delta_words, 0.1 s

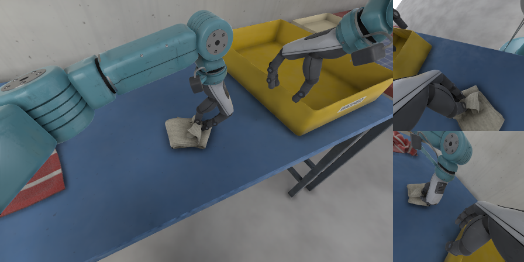R 198 252 334, 0 100 0, -58 0 81, 45, tips 15 17 125, 21 77 126, 4 77 125. L 15 360 323, -50 86 -3, -86 -50 -4, 1, tips 15 -34 125, 21 -51 126, 4 -50 125. Base. Head 0 50. Camera 407, 0 77 64, 100 0 0

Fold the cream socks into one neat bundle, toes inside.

R right 0 open 18t500488500i500512500m500512500 L right 0 open 4t500505500i501488501m500487501 B500500500
